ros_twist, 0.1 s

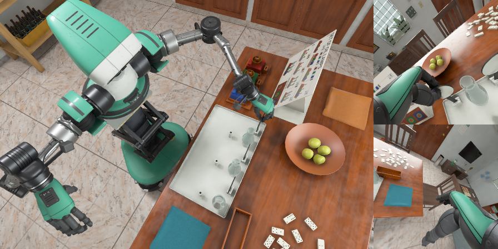R 397 -417 435, -1 0 -100, 94 -34 -1, 96, tips 15 -12 123, 21 106 124, 4 106 125, -13 107 122, -28 104 102. L 638 300 155, 11 2 -99, -98 -17 -11, 0, tips 15 -38 124, 24 -50 126, 6 -52 125, -10 -40 59, -21 -40 53. Base. Camera 755 -260 1092, -36 31 -88, 78 62 -10

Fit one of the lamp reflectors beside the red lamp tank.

right_twist: {linear: {x: 0.000, y: 0.000, z: 0.000}, angular: {x: 0.00, y: 0.00, z: 0.00}}
right_gripper: {position: 0.096}
right_thumb: {thumb_x: 0.000, thumb_y: 0.000, thumb_z: 0.000}
right_index: {index_x: 0.000, index_y: 0.000, index_z: 0.000}
right_middle: {middle_x: 0.000, middle_y: 0.000, middle_z: 0.000}
right_ring: {ring_x: 0.000, ring_y: 0.000, ring_z: 0.000}
right_little: {little_x: 0.000, little_y: 0.000, little_z: 0.000}
left_twist: {linear: {x: -0.020, y: 0.052, z: 0.200}, angular: {x: 0.00, y: 0.00, z: 0.00}}
left_gripper: {position: 0.000}
left_thumb: {thumb_x: 0.000, thumb_y: 0.000, thumb_z: 0.000}
left_index: {index_x: 0.000, index_y: 0.000, index_z: 0.000}
left_middle: {middle_x: 0.000, middle_y: 0.000, middle_z: 0.000}
left_ring: {ring_x: 0.000, ring_y: 0.000, ring_z: 0.000}
left_little: {little_x: 0.000, little_y: 0.000, little_z: 0.000}
cmd_vel: {linear: {x: 0.000, y: 0.000}, angular: {z: 0.00}}
